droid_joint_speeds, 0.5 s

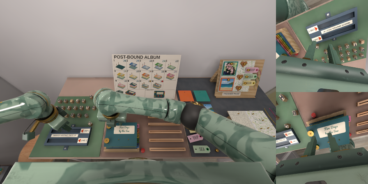R joints 49 -5 -80 91 88 -124 133, 305 105 946, 3 3 -100, -5 -100 -3, 34. L joints 38 76 -67 127 86 -87 -135, 288 342 941, -1 1 -100, 54 84 0, 34. Torso joints 445. Base. Head 0 54. Camera 107 0 1472, 58 0 -81, 0 -100 0

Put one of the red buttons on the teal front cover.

[-0.04, 0.21, -0.03, 0.21, -0.07, 0.09, -0.75, 0.69, 0.06, -0.19, -0.02, -0.03, 0.04, -0.19, 0.28, 0.69, 0.000, 0.000, 0.000, 0.000, 0.00, 0.00]
